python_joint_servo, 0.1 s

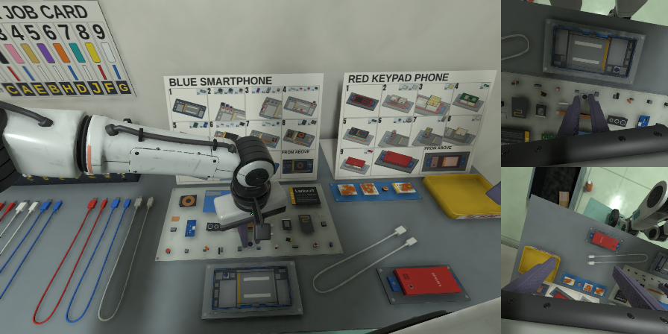R joints 56 118 -42 118 -68 97 -173, 243 -501 252, 0 0 -100, 0 100 0, 128. L joints 95 -5 -112 87 96 -68 94, 378 -82 23, 0 0 -100, -8 100 0, 19. Torso joints 355. Base. Camera 147 -21 521, 66 -18 -73, -26 -97 0
right.servo_j([0.970, 2.067, -0.730, 2.052, -1.187, 1.697, -3.014])
right.gripper.move(0.128)
left.servo_j([1.654, -0.090, -1.962, 1.515, 1.680, -1.183, 1.646])
left.gripper.move(0.019)
torso.move(0.355)
base.move(0.000, 0.000, 0.000)

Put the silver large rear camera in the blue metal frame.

left.servo_j([1.649, -0.091, -1.967, 1.520, 1.673, -1.178, 1.652])
